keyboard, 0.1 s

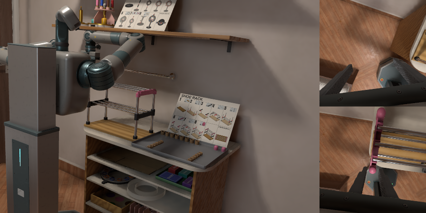R -434 266 1876, 0 100 0, 84 0 -55, 36. L -704 341 1999, 0 100 0, 99 0 -13, 128. Base. Camera 602, 2 22 98, 100 -8 0

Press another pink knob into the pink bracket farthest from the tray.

R> f7 w1
